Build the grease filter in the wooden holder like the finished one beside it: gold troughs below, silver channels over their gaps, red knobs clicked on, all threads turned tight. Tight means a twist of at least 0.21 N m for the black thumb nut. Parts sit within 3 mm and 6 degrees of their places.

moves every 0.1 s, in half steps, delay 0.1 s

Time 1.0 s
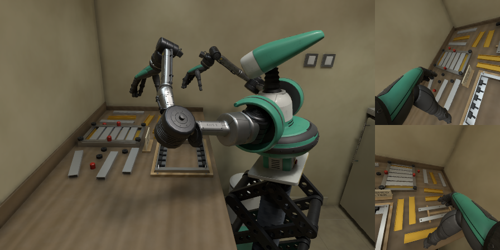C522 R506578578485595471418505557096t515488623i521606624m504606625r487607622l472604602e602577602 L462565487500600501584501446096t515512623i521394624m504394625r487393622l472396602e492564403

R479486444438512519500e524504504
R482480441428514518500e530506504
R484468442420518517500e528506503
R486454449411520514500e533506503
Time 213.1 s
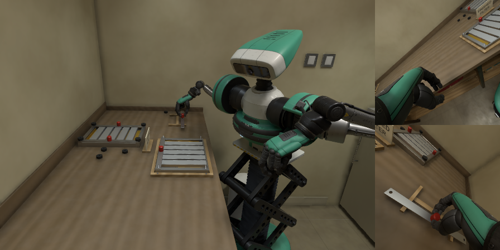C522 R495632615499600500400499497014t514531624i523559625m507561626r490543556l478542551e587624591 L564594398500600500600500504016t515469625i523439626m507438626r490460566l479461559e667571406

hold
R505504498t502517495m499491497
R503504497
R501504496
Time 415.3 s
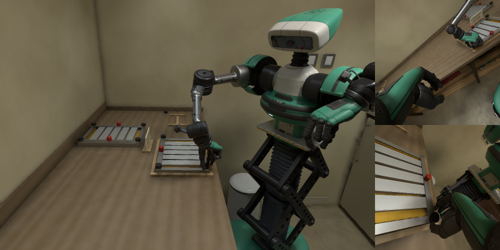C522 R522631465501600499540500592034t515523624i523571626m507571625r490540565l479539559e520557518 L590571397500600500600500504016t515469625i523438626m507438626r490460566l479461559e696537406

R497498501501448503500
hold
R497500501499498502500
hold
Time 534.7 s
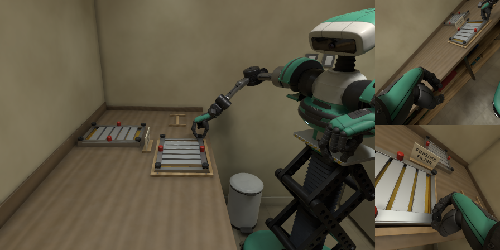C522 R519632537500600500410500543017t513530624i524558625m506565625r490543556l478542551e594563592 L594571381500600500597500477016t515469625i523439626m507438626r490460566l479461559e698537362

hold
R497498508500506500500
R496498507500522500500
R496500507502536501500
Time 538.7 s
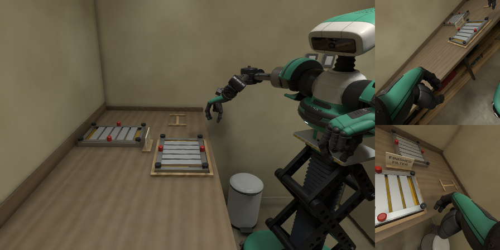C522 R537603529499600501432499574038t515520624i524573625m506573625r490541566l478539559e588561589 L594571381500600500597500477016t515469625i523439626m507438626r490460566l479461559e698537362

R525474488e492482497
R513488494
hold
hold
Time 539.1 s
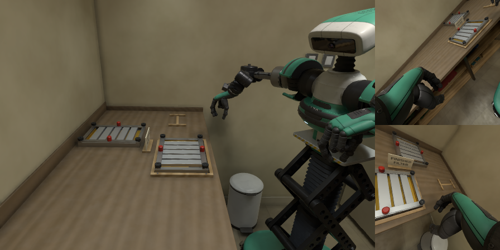C522 R541599527500600501432499574038t515520624i524573625m506573625r490541566l478539559e587559588 L593571381500600500597500477016t515469625i523438626m507438626r490460566l479461559e698538362

hold
hold
hold
hold
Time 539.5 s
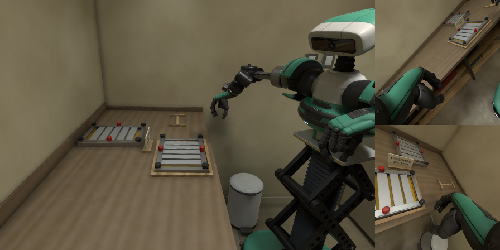C522 R541599527500600501432500574038t515520624i524573625m506573625r490541566l478539559e587559588 L594571381500600500597500477016t515469625i523439626m507438626r490460566l479461559e698538362

hold
hold
hold
hold
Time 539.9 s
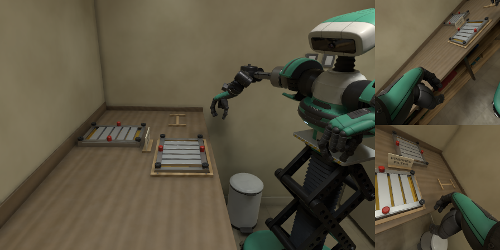C522 R541599527500600501432500574038t515520624i524573625m506573625r490541566l478539559e587559588 L593571381500600500597500477016t515469625i523439626m507438626r490460566l479461559e698538362

done
